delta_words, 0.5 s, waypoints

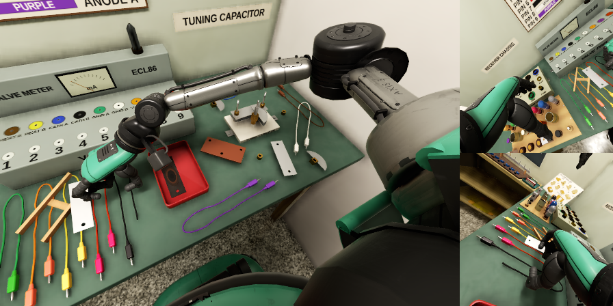R -226 413 168, -12 98 -18, -88 -19 -44, 27, tips 17 17 107, 16 76 107, 6 44 74, -9 40 66, -21 39 59. L -454 188 -25, 0 100 0, 46 0 -89, 96, tips 15 12 123, 21 -106 124, 4 -106 125, -13 -107 122, -28 -104 102. Base. Head -28 47. Camera 1260, 6 81 58, 100 -7 0

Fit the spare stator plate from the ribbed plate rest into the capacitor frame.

R left 76 down 23 near 35 tipaway 6 cw 1 tipright 1 open 1t500500500i500500500m500500500r500500500l501500500 L right 0 tipaway 0 B500500500
